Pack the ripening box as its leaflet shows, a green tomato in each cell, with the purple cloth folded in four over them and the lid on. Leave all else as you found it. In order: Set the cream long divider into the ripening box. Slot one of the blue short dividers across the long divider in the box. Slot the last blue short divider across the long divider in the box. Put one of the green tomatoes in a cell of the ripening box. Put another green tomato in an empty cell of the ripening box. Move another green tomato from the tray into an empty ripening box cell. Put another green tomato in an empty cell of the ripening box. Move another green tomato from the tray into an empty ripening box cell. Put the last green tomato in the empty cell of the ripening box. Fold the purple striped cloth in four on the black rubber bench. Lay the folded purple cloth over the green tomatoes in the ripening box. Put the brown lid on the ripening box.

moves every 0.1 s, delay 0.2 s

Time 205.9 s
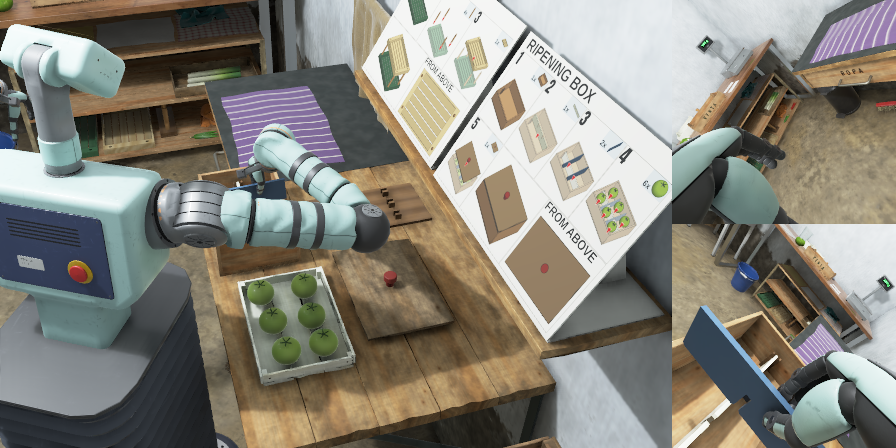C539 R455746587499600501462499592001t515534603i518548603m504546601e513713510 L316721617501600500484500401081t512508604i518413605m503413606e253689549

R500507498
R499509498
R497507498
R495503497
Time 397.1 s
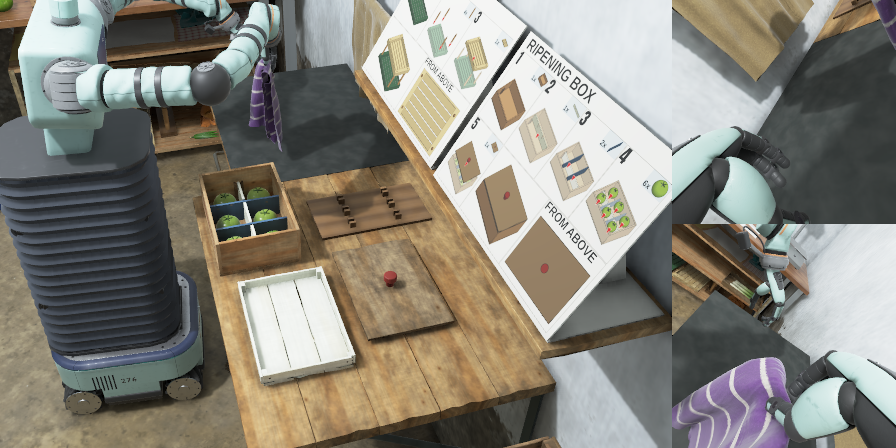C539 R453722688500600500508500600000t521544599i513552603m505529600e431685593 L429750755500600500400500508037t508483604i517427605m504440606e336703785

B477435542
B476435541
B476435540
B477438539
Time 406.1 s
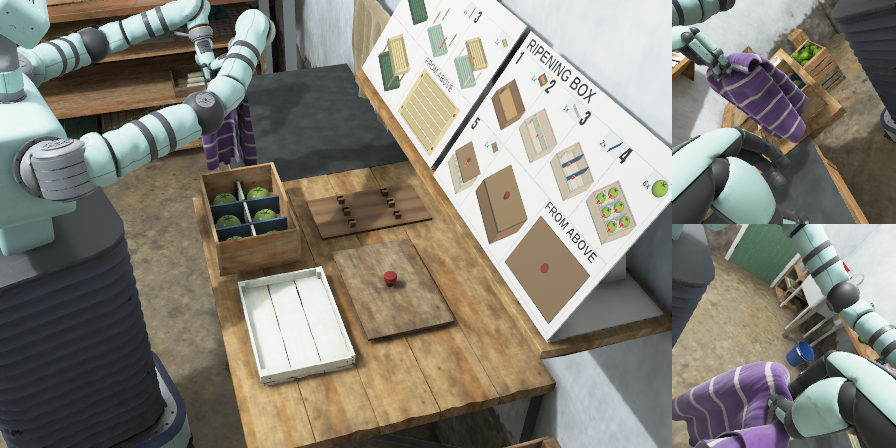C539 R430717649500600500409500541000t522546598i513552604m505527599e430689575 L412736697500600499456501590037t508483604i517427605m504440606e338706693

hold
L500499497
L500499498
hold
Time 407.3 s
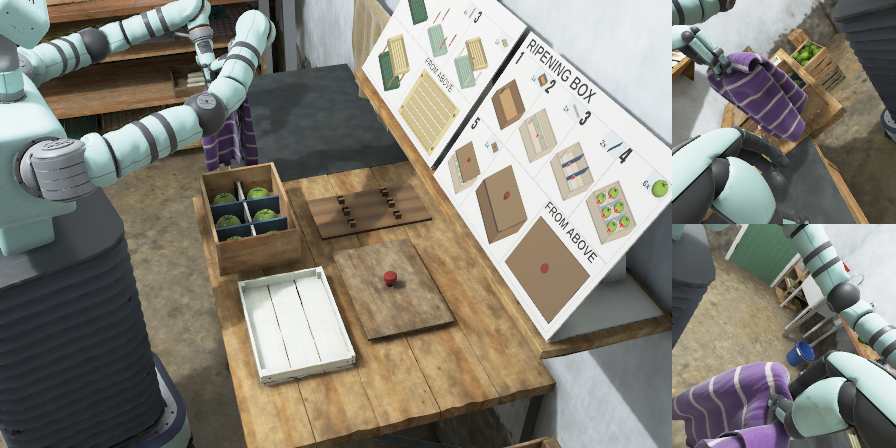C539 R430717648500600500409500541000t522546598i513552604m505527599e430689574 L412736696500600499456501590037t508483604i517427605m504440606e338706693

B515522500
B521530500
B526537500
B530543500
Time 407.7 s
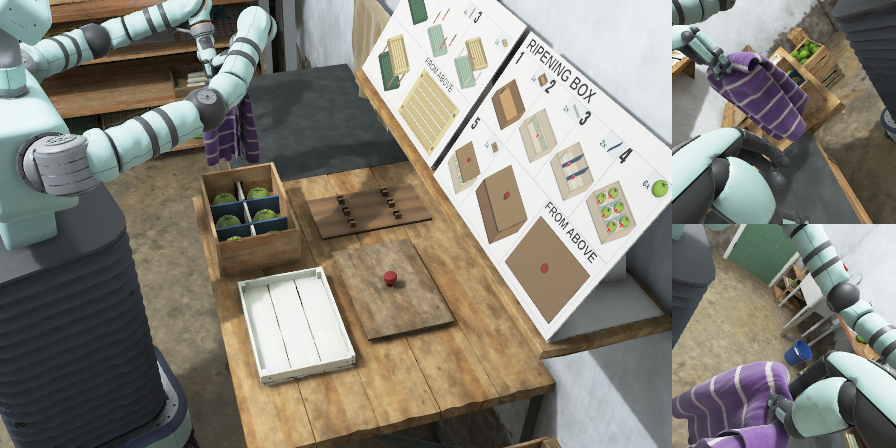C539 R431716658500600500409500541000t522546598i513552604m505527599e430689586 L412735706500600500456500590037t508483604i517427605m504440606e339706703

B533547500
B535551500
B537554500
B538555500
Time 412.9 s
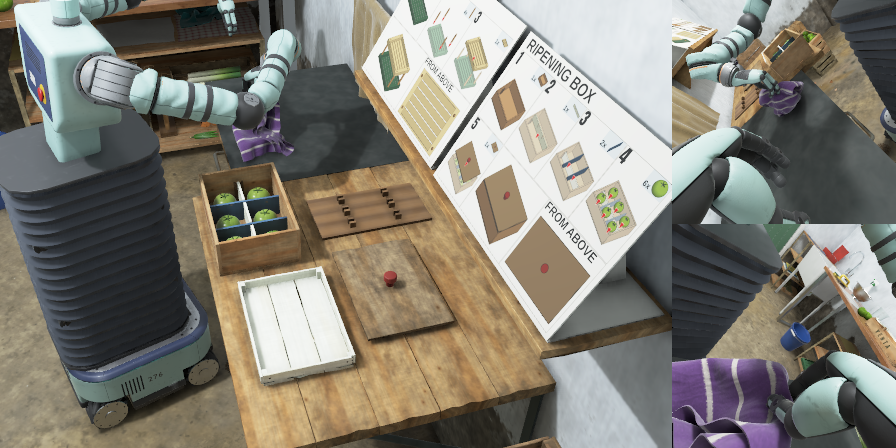C539 R441757710500600500408500540000t522546598i513552604m505527599e443721635 L415736786500600499456501590037t508483604i517427605m504440606e341706783

R492519522
R492519522
R492519522
R493519522
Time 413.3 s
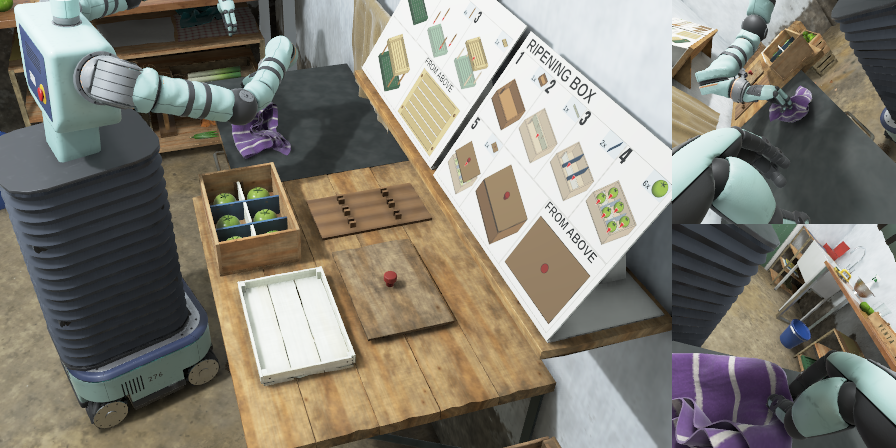C539 R438767721500600500408500540000t522546598i513552604m505527599e437724646 L415736786500600499456501590037t508483604i517427605m504440606e341706783

R493518522
R493518521
R494514517
R495509512
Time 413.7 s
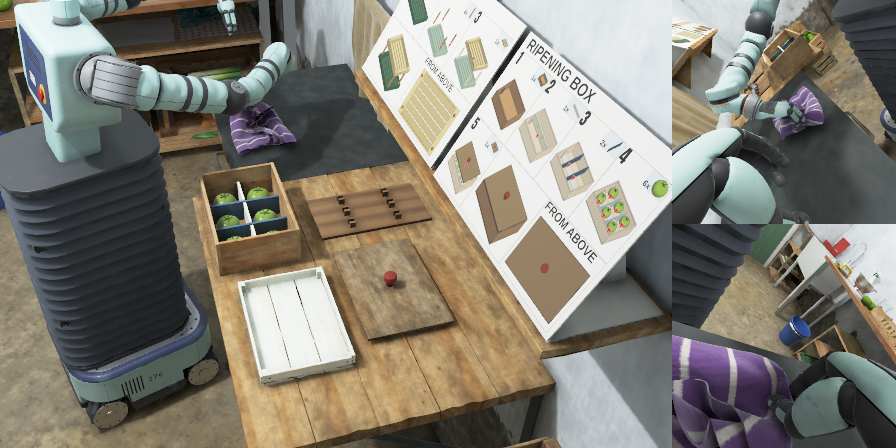C539 R435776731500600500408500540000t522546598i513552604m505527599e429723659 L415736786500600499456501590037t508483604i517427605m504440606e341706783

R497503505
hold
hold
hold
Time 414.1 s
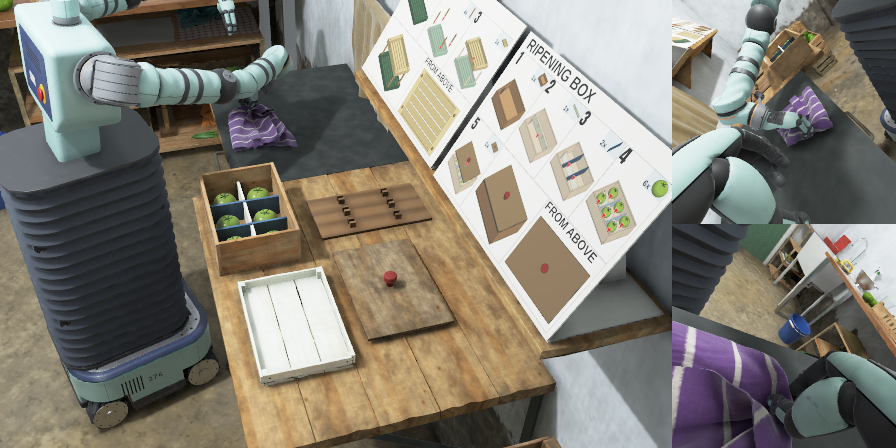C539 R434779735500600500408500540000t522546598i513552604m505527599e425721664 L415736786500600499456501590037t508483604i517427605m504440606e341706783

R499498498
hold
Rt489483506i505512502m499510502
Rt488474506i505518502
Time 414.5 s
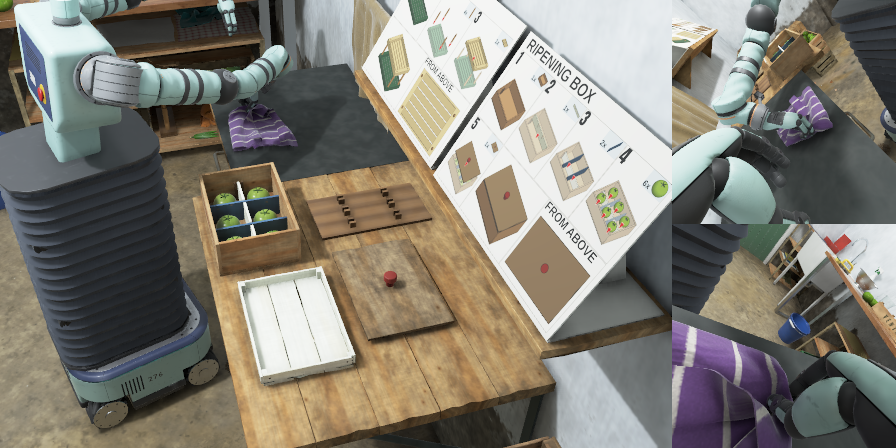C539 R434779735500600500408500540000t522546598i513552604m505527599e425721664 L415736786500600499456501590037t508483604i517427605m504440606e341706783

R499498497i504518502m500510502
Rt491478502i502512500m500511502
Rm500512503
Rt496493500m500513503
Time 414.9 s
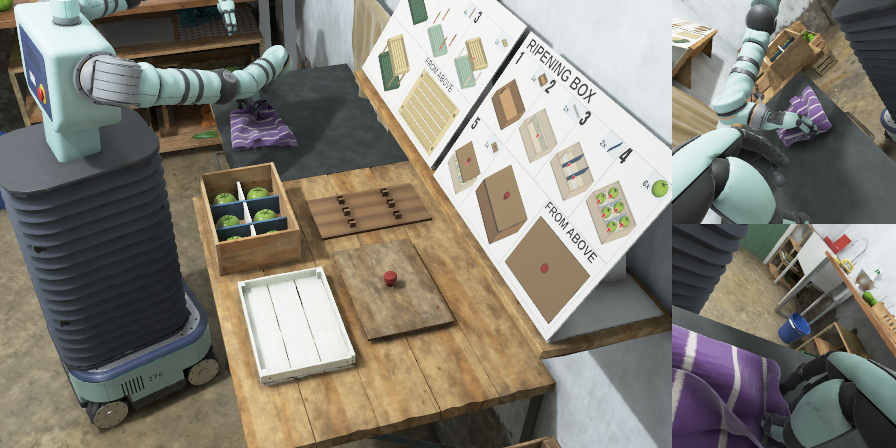C539 R434779735500600500408500540018t513524604i517570606m504538601e425721664 L415736786500600499456501590037t508483604i517427605m504440606e341706783

Rm499514503
Rm499514502
hold
Rm500505501
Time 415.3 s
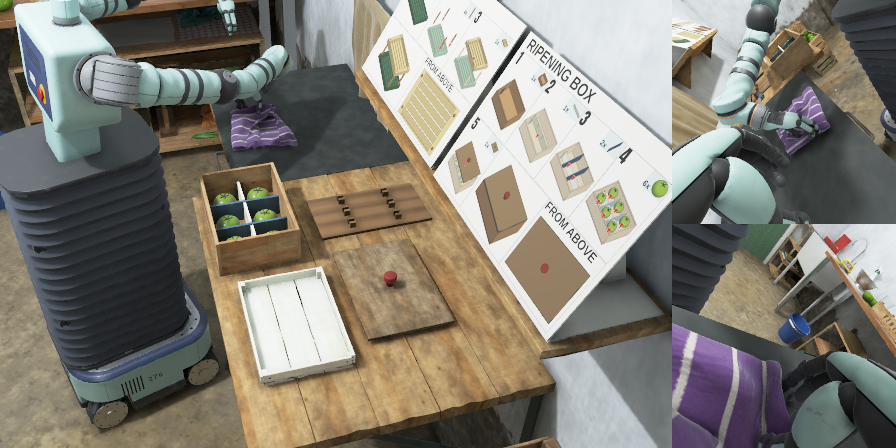C539 R434779735500600500408500540034t509517604i518573605m504555604e425721664 L415736786500600499456501590037t508483604i517427605m504440606e341706783

hold
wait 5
R497490502
R496481507
R496470505
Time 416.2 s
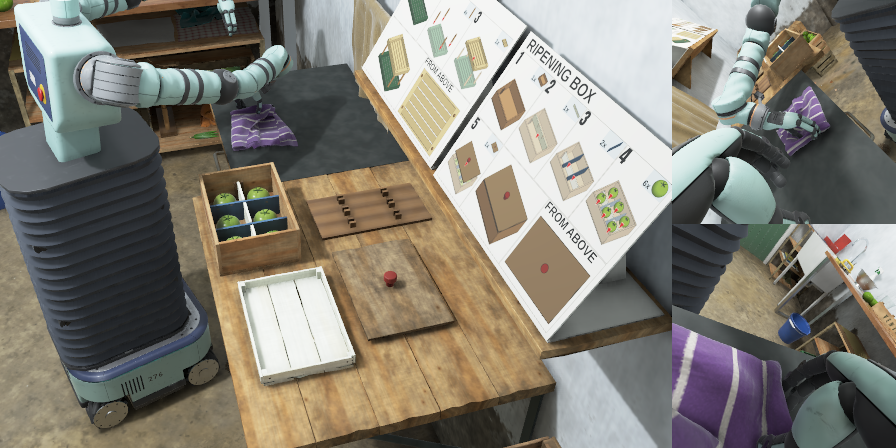C539 R434779735500600500408500540037t509517604i518573605m503560605e425720665 L415736786500600499456501590037t508483604i517427605m504440606e341706783

R498460500500502500500
R502466493500507500500
R502484492
hold
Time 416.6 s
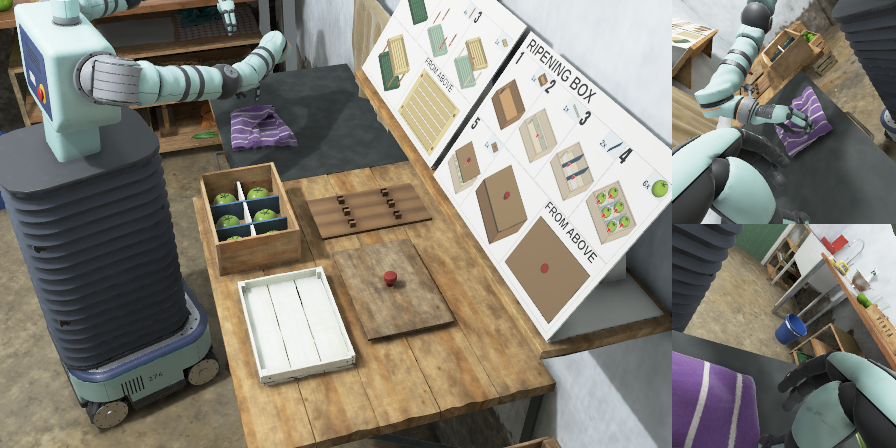C539 R433765738501600500410501543037t509517604i518573605m503560605e430718661 L415736787500600499456501590037t508483604i517427605m504440606e341706783

hold
hold
R503488492500508500500
R508479483500516500500
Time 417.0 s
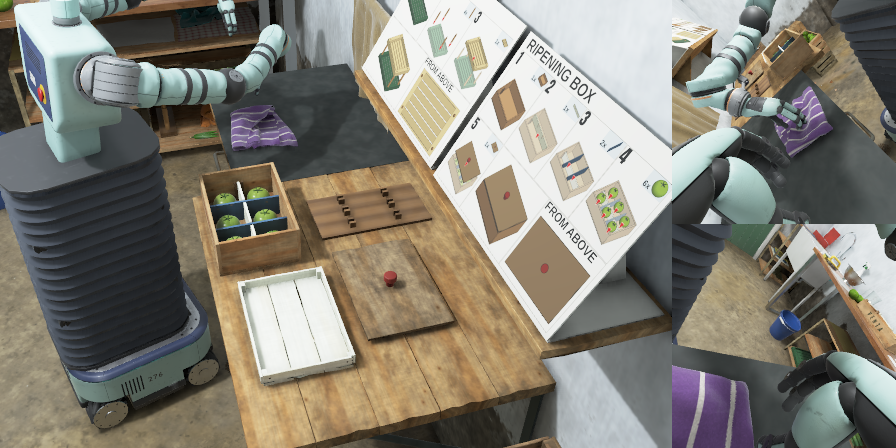C539 R434763736500600500411500546037t509517604i518573605m503560605e430718660 L415736786500600499456501590037t508483604i517427605m504440606e341706783

R512482475501524500500
R514488471501530501500
R514491470500532501500
R514492470500532501500
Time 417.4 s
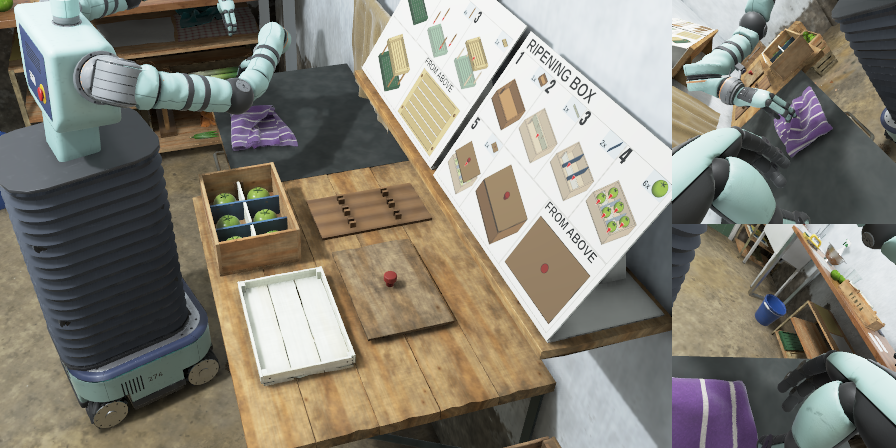C539 R438757729501600500428501569037t509517604i518573605m503560605e440723642 L415736786500600499456501590037t508483604i517427605m504440606e341706783

R514492471500532501500
R514492471500532501500
R515492470500533500500
R515492470500533500500e502499467
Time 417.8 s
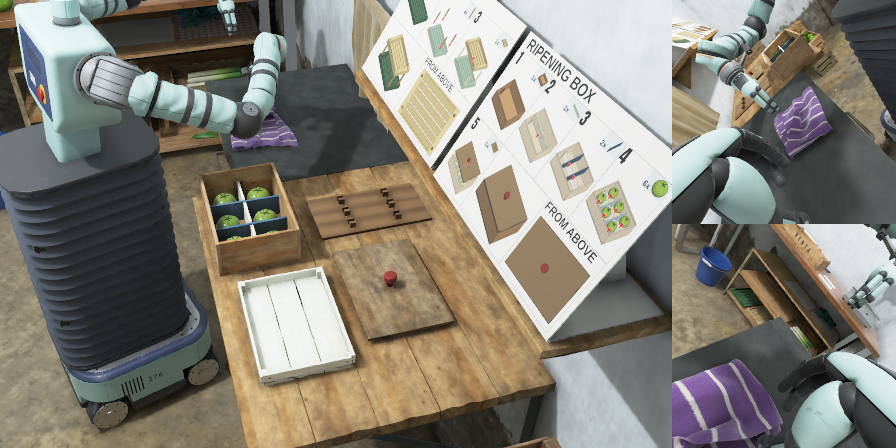C539 R445754716500600500469500595037t509517604i518573605m503560605e444724621 L415736786500600499456501590037t508483604i517427605m504440606e341706783

R514492471500532501500
R514492472500532501500
R514492472500532500500
R514493472499531500500
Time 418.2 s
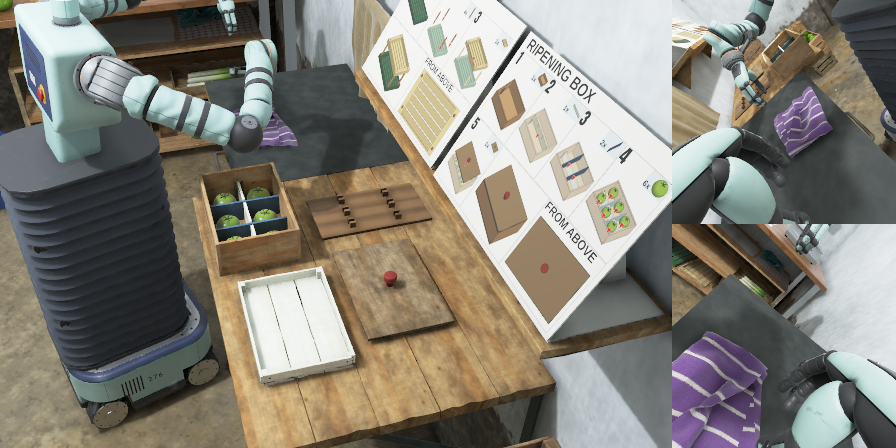C539 R451751703500600500519500598037t509517604i518573605m503560605e445723607 L415736786500600499456501590037t508483604i517427605m504440606e341706783

R512493476500528500500
R509494481500522500500
R506496486500516500500
R504497491500510500500
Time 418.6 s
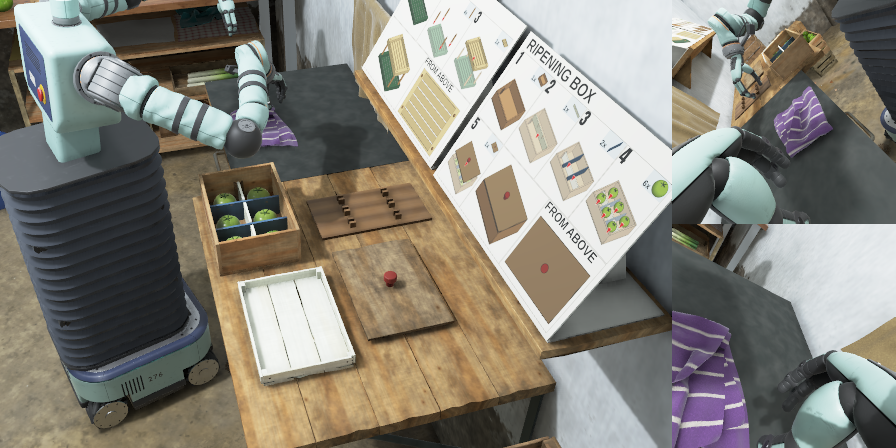C539 R457748692500600501559499581037t509517604i518573605m503560605e445719599 L415736786500600499456501590037t508483604i517427605m504440606e341706783

R501497496499505500500
R500498498
R499499499500500500500
hold
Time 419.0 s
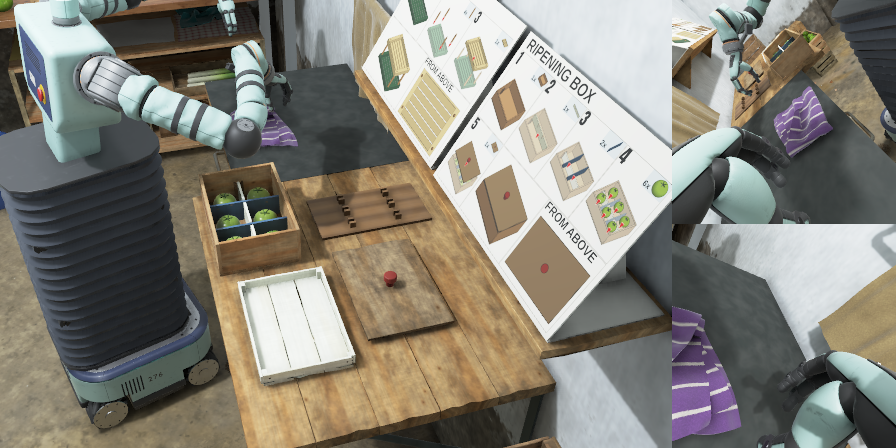C539 R459748689500600500570500572037t509517604i518573605m503560605e445718599 L415736786500600499456501590037t508483604i517427605m504440606e341706783

B500501499
B498507490
R499498500 B495517474
B491529457
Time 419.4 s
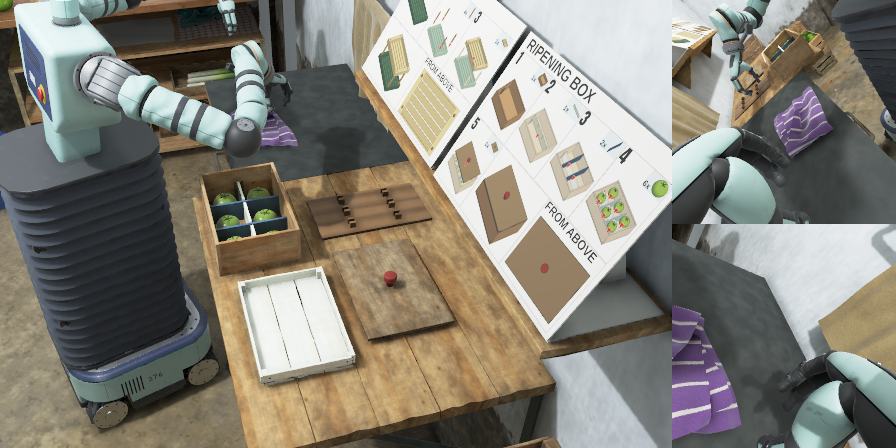C539 R459748688500600500570500571037t509517604i518573605m503560605e444718598 L417736786500600500457500590037t508483604i517427605m504440606e342706783

B489537446
B489541440
B489540441
B490535449
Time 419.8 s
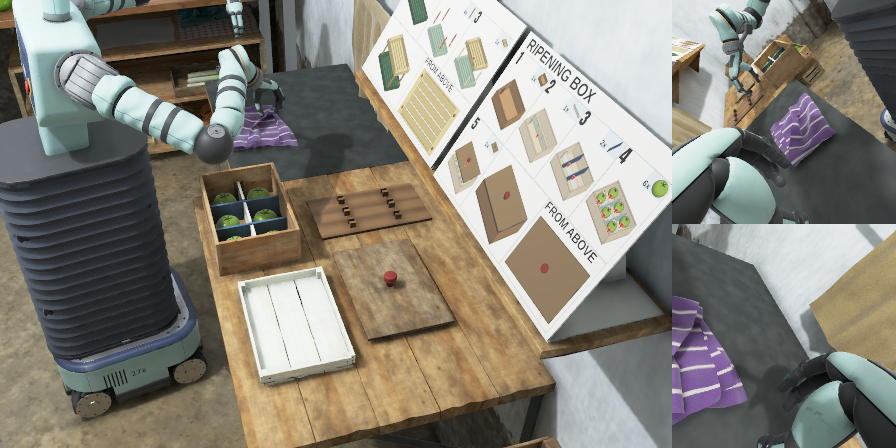C539 R450747679501600500580499560037t509517604i518573605m503560605e422718592 L423735782501600499472501596037t508483604i517427605m504440606e350706791

B493525463
B497513480
hold
hold
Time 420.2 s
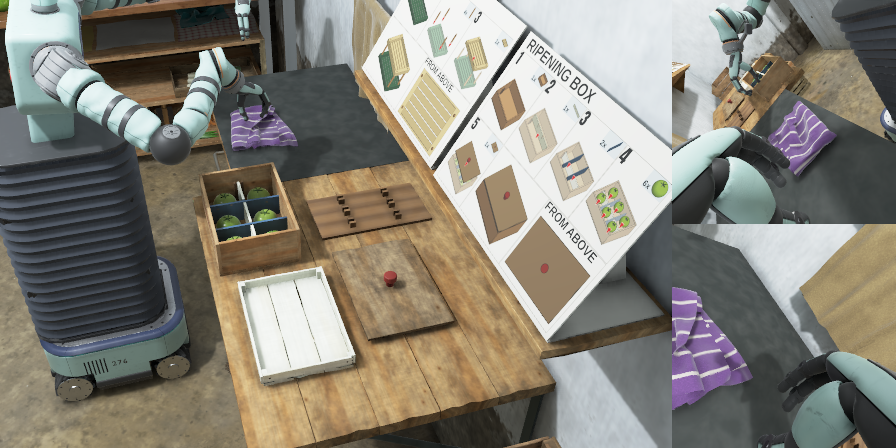C539 R444747674501600500587500550037t509517604i518573605m503560605e405718590 L429736779500600499483501599037t508483604i517427605m504440606e358706795

hold
hold
hold
hold
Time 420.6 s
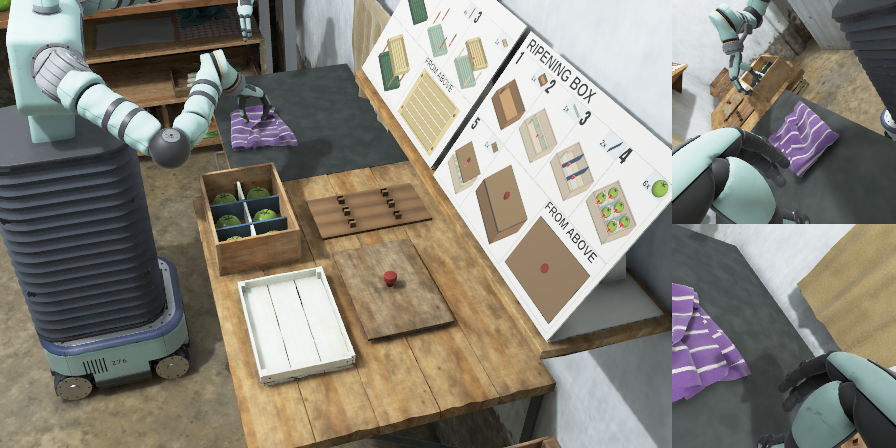C539 R444748672500600500587500550037t509517604i518573605m503560605e406718590 L430736778500600500483500599037t508483604i517427605m504440606e357706796

hold
hold
hold
Rt503498500i500497500m500503500 L498498498500499500500t503501500i500504500m500497500
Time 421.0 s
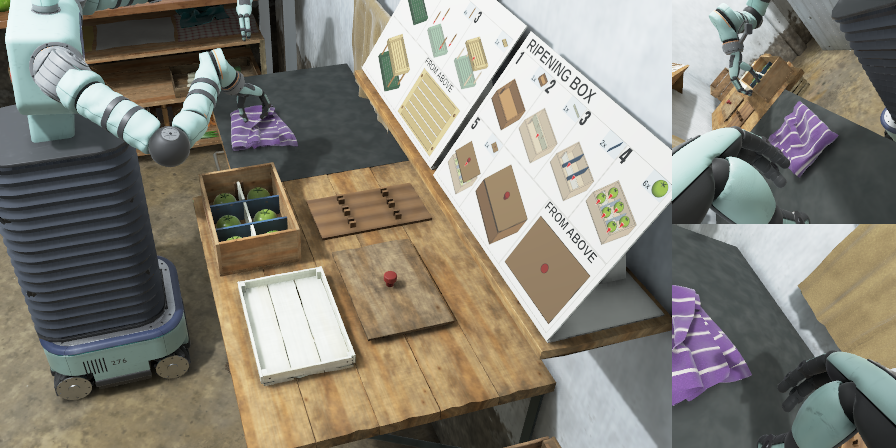C539 R444748673500600500587500550037t509517604i518573605m503560605e406718590 L429736778500600499483501599037t508483604i517427605m504440606e357706796

R497499501500501500500t504494500i500495500m500508500 L496500495500495500500t505505500i500507500m500493500
R494500502500502500500i500496500 L494502490500489500500
R492501503500503500500 L491504484500481500500
R490502504500504500500 L488506478500475500500
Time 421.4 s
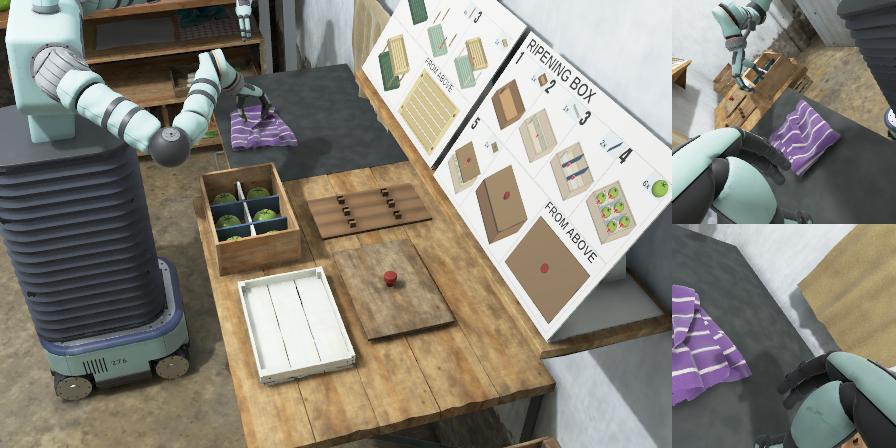C539 R443748673500600500587500548042t512513604i518569605m503566605e406719590 L428736776500600500475500597041t512487604i517432605m504434606e354707798

R488502505500505500500 L487507475500472500500
R487503505500505500500 L486507474499471500500
R486504506500506500500 L486507474499471500500
R486505507500506500500 L487507474500471500500
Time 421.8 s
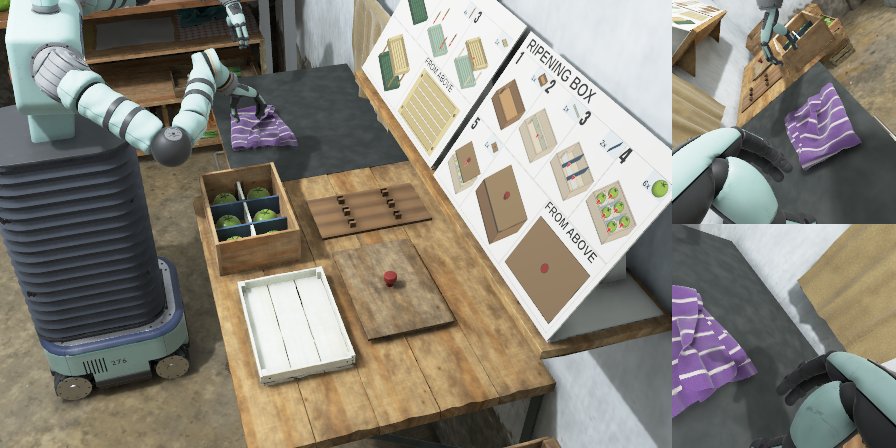C539 R439750675500600500591500542045t513511604i518568605m503568605e406720592 L423740766500600500438500578042t513488604i517434605m504433606e342712804

R487504506500506500500 L487507474500471500500e490503503
R487504505500505500500 L487507474499470500500e496505500
R489503504500504500500 L488507474499470500500e503505498
R491502503500504500500 L488507475500472500500e509506495
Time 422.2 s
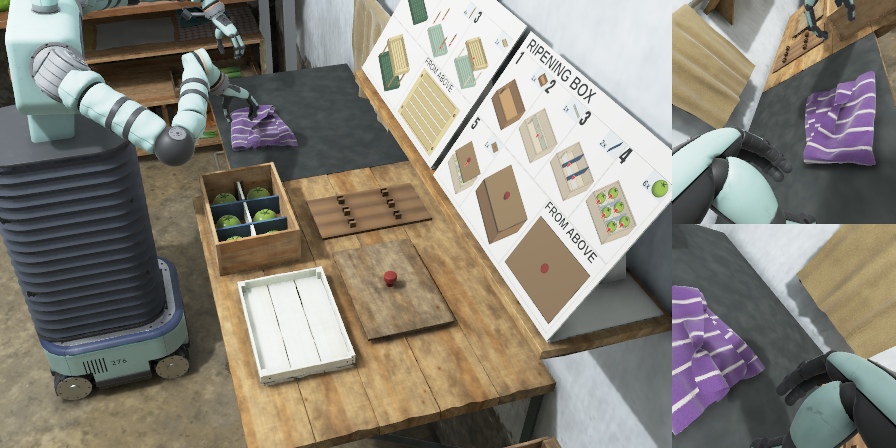C539 R433752678500600500594500534045t513511604i518568605m503568605e407722597 L418744755500600500410500543042t513488604i517434605m504433606e337712806

R493501503500503500500 L489505478500475500500
R494501502500502500500 L491503482500479500500
R495501502500502500500 L493503487500485500500
R496500501 L496501491500491500500
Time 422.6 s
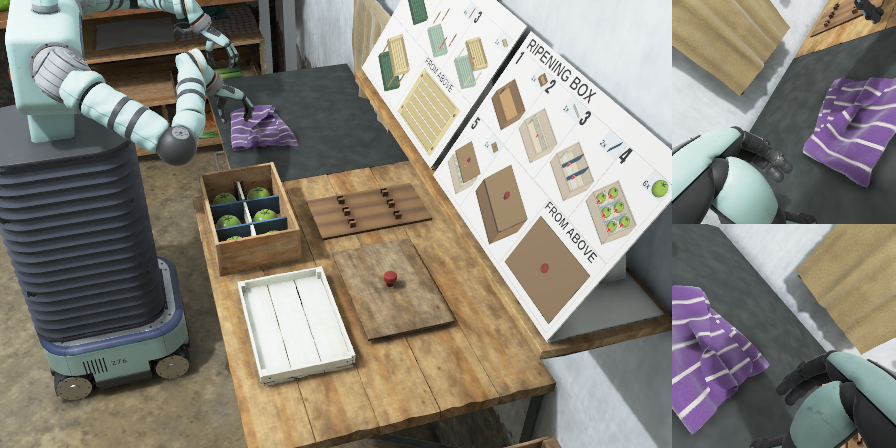C539 R430754680500600500596500529045t513511604i518568605m503568605e408724599 L413747745500600500400500504042t513488604i517434605m504433606e342714803

R497499501500501500500 L497500496500495500500
R498498500
hold
hold
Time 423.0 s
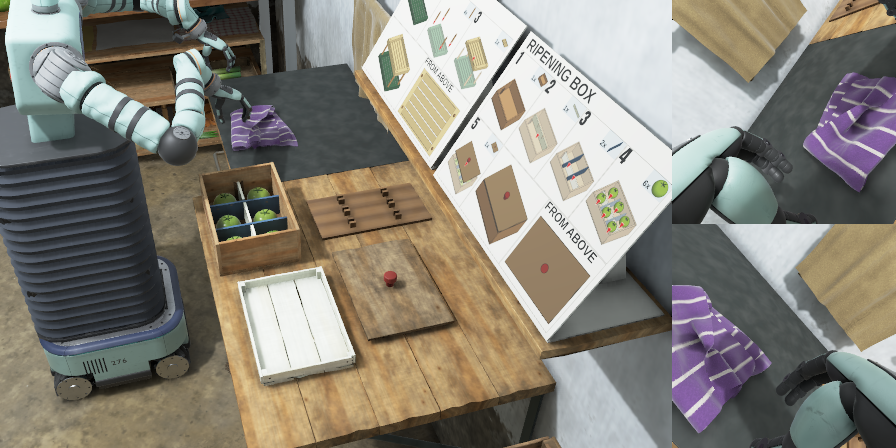C539 R429754680500600500596500528045t513511604i518568605m503568605e408724600 L412748743500600500400500498042t513488604i517434605m504433606e344715802

hold
hold
R500499500
R500499501 L500498500
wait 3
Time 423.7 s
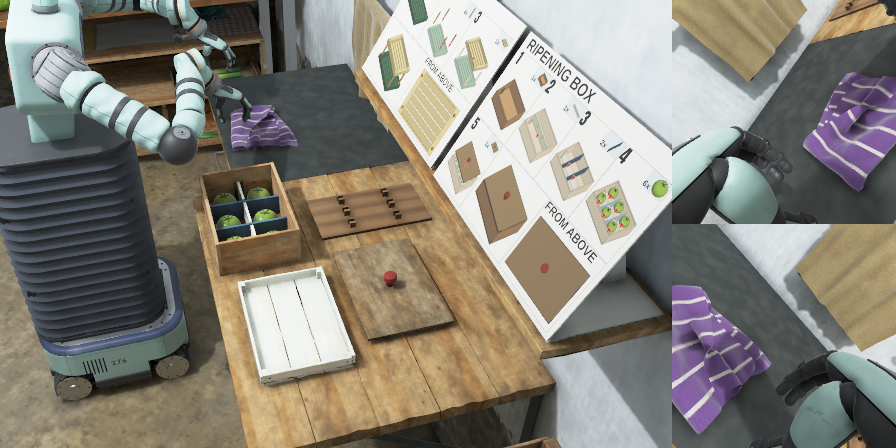C539 R429754681500600500596500528045t513511604i518568605m503568605e408724600 L412748743500600500400500498042t513488604i517434605m504433606e344715802

R498510504500501499500t500501500i500499500m500499500
R497523510501503499500t500511499i500493499m500496499
R496535516501505498500t500503500i500498500m500498500 L499499500
R496542518501506497500t500507500i500495500m500497500
R496543516501505497500t501519496i500487498m500492499
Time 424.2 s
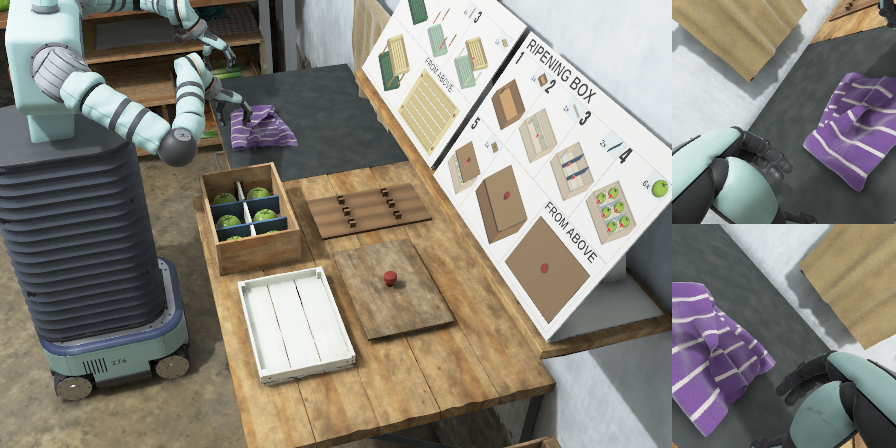C539 R429761684501600501597499525037t513516604i518565605m503566605e406731605 L412748743500600500400500498042t513488604i517434605m504433606e344715802

R497539511501504498500t500498500i500499500m500499500
R498529505e495509506
R499518500500500499500t499488502i500507501
R499507499
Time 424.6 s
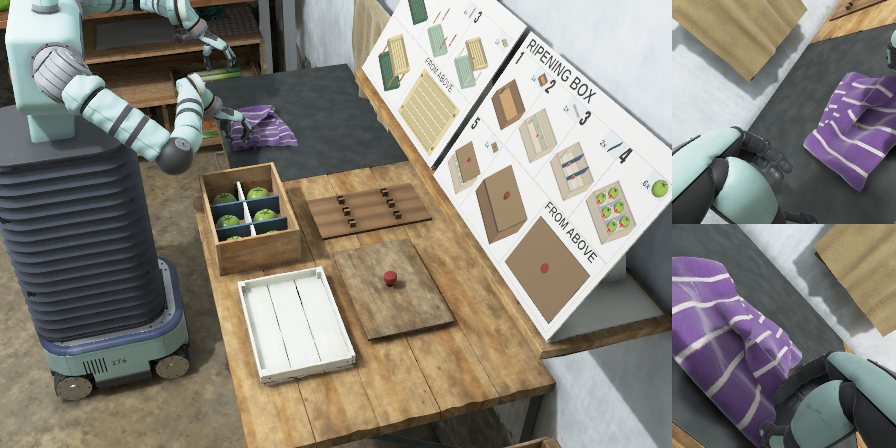C539 R428780690504600501598496518024t513523603i518559605m503562605e402739610 L412748744500600500400500498042t513488604i517434605m504433606e344715802

R499501499
R499501499
Ri500501500
Rt500496500
